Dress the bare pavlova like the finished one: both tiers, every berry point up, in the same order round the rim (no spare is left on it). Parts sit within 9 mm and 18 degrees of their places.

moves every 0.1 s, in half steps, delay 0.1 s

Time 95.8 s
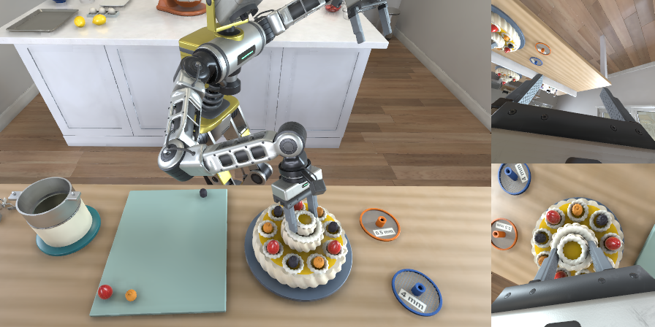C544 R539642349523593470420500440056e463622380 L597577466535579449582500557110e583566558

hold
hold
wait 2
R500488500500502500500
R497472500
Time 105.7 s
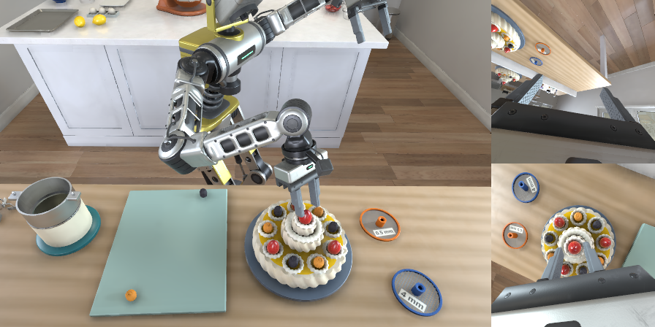C544 R538625350523593470420500440038e463610377 L597577466535579449582500557110e583566558

R444464569e445468499
R442480573e438474502
R448490568
R456492559
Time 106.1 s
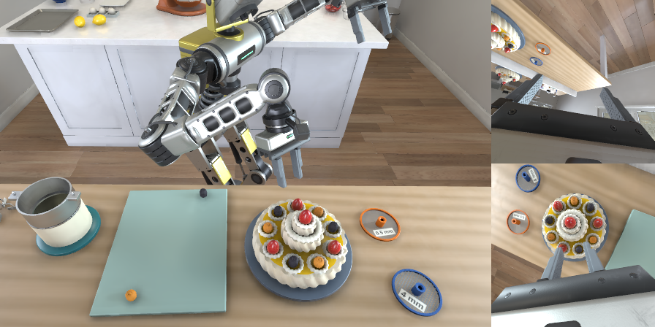C544 R526618365523592469420500440038e451604378 L597577466535579449582500557110e583566558

R467496544
R477498529
hold
R498500504
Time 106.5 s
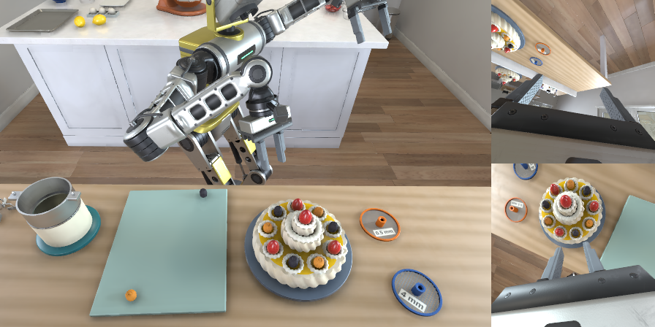C544 R520617374523592469420500440038e447603379 L597577466535579449582500557110e583566558

hold
hold
hold
hold
